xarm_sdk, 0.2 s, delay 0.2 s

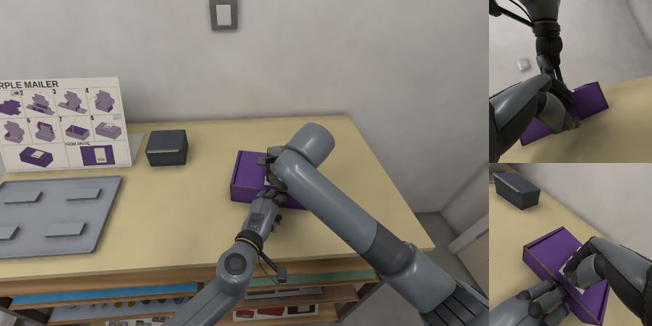R 576 6 951, -7 10 -99, 96 27 -4, 0, tips 17 40 123, 24 52 125, 6 50 124, -13 52 121. L 518 -22 895, 67 -36 -65, -69 0 -72, 30, tips 17 -24 124, 26 -70 125, 6 -70 125, -15 -71 121. Base. Camera 131 13 1443, 70 11 -70, 15 -99 0
right.set_servo_cartesian([576.1, 6.4, 951.0, -177.7, -6.4, 105.4])
right.set_gripper_position(0)
right.move_thumb(16.6, 40.1, 122.8)
right.move_index(23.9, 51.7, 124.6)
right.move_middle(5.6, 50.1, 123.9)
right.move_ring(-13.0, 51.7, 120.8)
left.set_servo_cartesian([518.1, -22.0, 895.3, -131.9, -14.4, -105.4])
left.set_gripper_position(262)
left.move_thumb(16.7, -23.8, 123.6)
left.move_index(25.6, -70.1, 125.1)
left.move_middle(5.6, -69.8, 124.6)
left.move_ring(-14.7, -70.7, 121.4)
base.move(0.0, 0.0, 0.0)

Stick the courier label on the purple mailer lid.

right.set_servo_cartesian([637.9, -14.2, 958.2, -177.6, -6.4, 105.3])
right.move_thumb(17.6, 42.6, 122.6)
right.move_index(23.8, 49.0, 124.4)
right.move_middle(5.6, 50.3, 124.1)
right.move_ring(-13.5, 52.4, 120.8)
left.set_servo_cartesian([518.1, -21.8, 895.2, -131.9, -14.4, -105.4])
left.set_gripper_position(266)
left.move_thumb(16.7, -23.5, 123.6)
left.move_index(25.5, -70.0, 125.3)
left.move_middle(5.6, -70.0, 124.7)
left.move_ring(-15.2, -69.9, 121.4)
